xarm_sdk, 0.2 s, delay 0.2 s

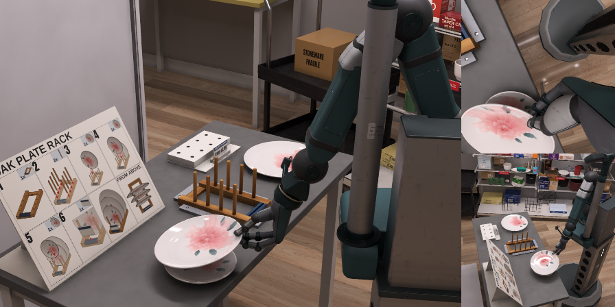R 28 422 98, -1 92 -40, -9 -40 -91, 0, tips 14 40 124, 23 52 126, 7 54 125. Base. Camera -1222 312 939, 89 10 -45, 11 -99 0
arm.set_servo_cartesian([28.5, 422.0, 97.5, -113.7, 5.0, -1.7])
arm.set_gripper_position(0)
arm.move_thumb(14.4, 39.6, 124.3)
arm.move_index(22.9, 52.5, 126.1)
arm.move_middle(6.7, 53.9, 125.0)
base.move(0.0, 0.0, 0.0)

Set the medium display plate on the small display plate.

arm.set_servo_cartesian([30.7, 419.2, 58.2, -115.7, 4.4, -2.3])
arm.move_thumb(21.0, 78.4, 101.4)
arm.move_index(19.1, 32.7, 116.1)
arm.move_middle(4.7, 37.3, 115.7)
base.move(0.2, 0.0, 0.0)
